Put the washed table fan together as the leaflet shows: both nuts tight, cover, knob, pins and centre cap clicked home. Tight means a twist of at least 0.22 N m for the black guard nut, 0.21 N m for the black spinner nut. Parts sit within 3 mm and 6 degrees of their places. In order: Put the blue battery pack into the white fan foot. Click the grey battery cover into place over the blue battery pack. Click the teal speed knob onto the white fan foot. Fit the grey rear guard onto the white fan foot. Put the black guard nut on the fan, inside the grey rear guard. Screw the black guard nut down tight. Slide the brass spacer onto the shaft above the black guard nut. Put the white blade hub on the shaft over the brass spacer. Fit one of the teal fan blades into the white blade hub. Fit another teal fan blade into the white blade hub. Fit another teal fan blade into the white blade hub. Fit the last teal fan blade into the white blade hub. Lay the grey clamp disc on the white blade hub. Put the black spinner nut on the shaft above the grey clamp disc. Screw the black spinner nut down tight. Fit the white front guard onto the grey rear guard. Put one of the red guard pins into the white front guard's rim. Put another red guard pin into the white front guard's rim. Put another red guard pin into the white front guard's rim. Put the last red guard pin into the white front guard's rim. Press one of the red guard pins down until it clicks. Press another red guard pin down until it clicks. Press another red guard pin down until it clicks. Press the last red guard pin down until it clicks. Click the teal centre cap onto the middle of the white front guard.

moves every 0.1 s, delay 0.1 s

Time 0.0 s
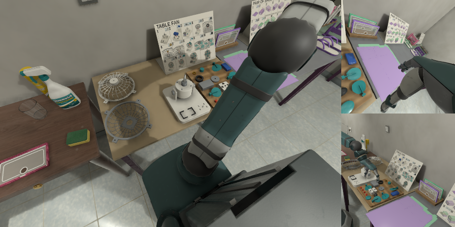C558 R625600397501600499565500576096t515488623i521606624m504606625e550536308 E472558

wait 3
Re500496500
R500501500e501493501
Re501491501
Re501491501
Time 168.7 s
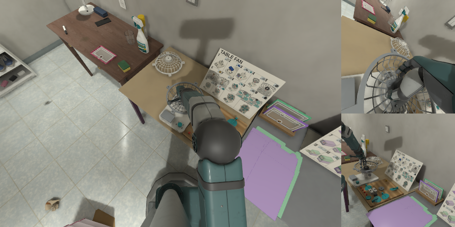C565 R514684360500600497492503600056t517512625i521583625m504583625e525572267 E590565

R514499506496502500500
R519500507499503500500
R521501503500504500500
R521500501500504500500m499497500
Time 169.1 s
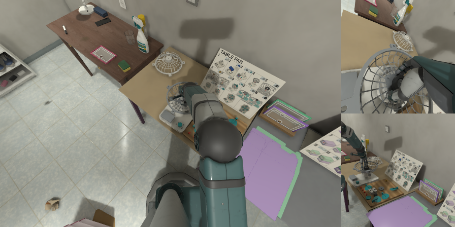C565 R519683359501599486495514599059t515511625i521583625m505586626e527574268 E590565

R521500499500503500500m499496499
R521501494500503500500i499497500m500497499
R520501491501503500500m501500500
R513501500508502500500i499494500
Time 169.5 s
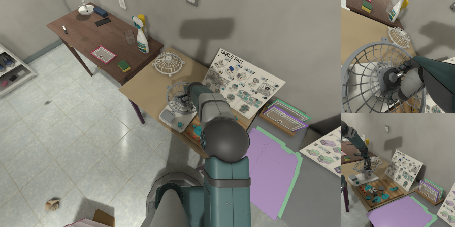C565 R526683359500599486500514599059t515511625i522587625m504582625e530574267 E590565

R506500511515501500500i500494500
R500500517518500500500i500498500
R496500517517499500500i500501500
R496500511511499500500
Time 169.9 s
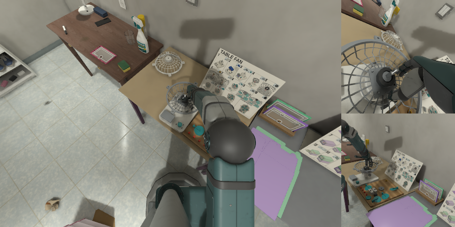C565 R529684363500600504502496600057t515511625i521582625m505583625e532573267 E590565

R499500504505500500500
hold
R500501500t502503500
R498501499t503503500
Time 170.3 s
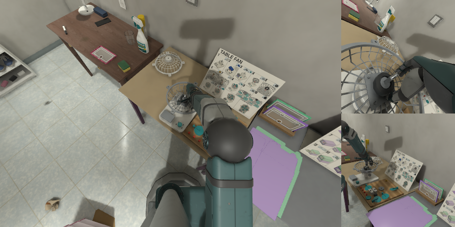C565 R529683367500599514501486599060t513508624i521583625m505583625e531574268 E590565

R492500494500499500500t503504500
R485500490500497500500
R480500492500497500500t505504500
R478500497500497500500t506504500
